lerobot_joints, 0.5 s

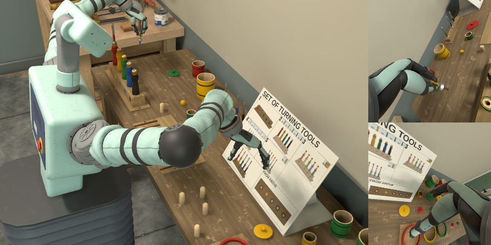R joints 133 89 -120 126 -134 92 -106, 470 -328 260, -1 1 -100, 78 -63 -1, 81, tips 13 -10 103, 18 89 104, 3 90 105. L joints 35 94 -17 58 145 -92 -24, 471 608 254, -1 0 -100, -88 47 1, 0, tips 13 -33 105, 21 -47 105, 5 -45 106. Torso joints 235. Base. Camera -116 -1220 1146, 32 75 -58, 92 -40 0
{"right_j1.pos": 133.3, "right_j2.pos": 88.7, "right_j3.pos": -120.3, "right_j4.pos": 126.4, "right_j5.pos": -134.0, "right_j6.pos": 92.3, "right_j7.pos": -106.3, "right_grip.pos": 100, "right_thumb_x.pos": 12.6, "right_thumb_y.pos": -10.4, "right_thumb_z.pos": 103.3, "right_index_x.pos": 17.8, "right_index_y.pos": 89.0, "right_index_z.pos": 104.3, "right_middle_x.pos": 3.4, "right_middle_y.pos": 89.6, "right_middle_z.pos": 105.3, "left_j1.pos": 35.1, "left_j2.pos": 93.6, "left_j3.pos": -16.6, "left_j4.pos": 57.8, "left_j5.pos": 145.3, "left_j6.pos": -91.8, "left_j7.pos": -24.5, "left_grip.pos": 0, "left_thumb_x.pos": 13.5, "left_thumb_y.pos": -33.2, "left_thumb_z.pos": 104.8, "left_index_x.pos": 21.0, "left_index_y.pos": -46.5, "left_index_z.pos": 105.2, "left_middle_x.pos": 5.4, "left_middle_y.pos": -45.2, "left_middle_z.pos": 105.8, "t1.pos": 235.5, "forward.pos": 0.0, "left.pos": 0.0, "turn_left.pos": 0.0}

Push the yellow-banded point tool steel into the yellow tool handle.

{"right_j1.pos": 132.0, "right_j2.pos": 88.4, "right_j3.pos": -120.4, "right_j4.pos": 124.6, "right_j5.pos": -133.5, "right_j6.pos": 90.6, "right_j7.pos": -106.7, "right_grip.pos": 100, "right_thumb_x.pos": 12.6, "right_thumb_y.pos": -10.3, "right_thumb_z.pos": 103.3, "right_index_x.pos": 17.8, "right_index_y.pos": 89.0, "right_index_z.pos": 104.3, "right_middle_x.pos": 3.4, "right_middle_y.pos": 89.6, "right_middle_z.pos": 105.3, "left_j1.pos": 37.5, "left_j2.pos": 92.6, "left_j3.pos": -17.8, "left_j4.pos": 58.0, "left_j5.pos": 143.5, "left_j6.pos": -92.2, "left_j7.pos": -23.0, "left_grip.pos": 0, "left_thumb_x.pos": 14.1, "left_thumb_y.pos": -46.8, "left_thumb_z.pos": 99.8, "left_index_x.pos": 18.4, "left_index_y.pos": -40.8, "left_index_z.pos": 103.6, "left_middle_x.pos": 4.9, "left_middle_y.pos": -39.0, "left_middle_z.pos": 102.7, "t1.pos": 235.6, "forward.pos": -65.5, "left.pos": 45.1, "turn_left.pos": 0.8}
